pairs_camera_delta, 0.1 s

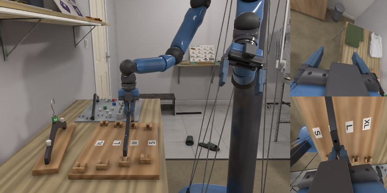R -74 83 1157, 2 97 26, -100 2 3, 14. L 270 -31 682, -24 90 -37, -97 -25 0, 94. Base. Camera 528, -2 -97 -25

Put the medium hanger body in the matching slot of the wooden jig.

R: position x=+0 y=+4 z=+2 rotation rx=-0.3 ry=+0.0 rz=+0.1 grip=-14 | L: position x=+0 y=-1 z=+1 | base forward=+0 left=+0 turn_left=+0.0
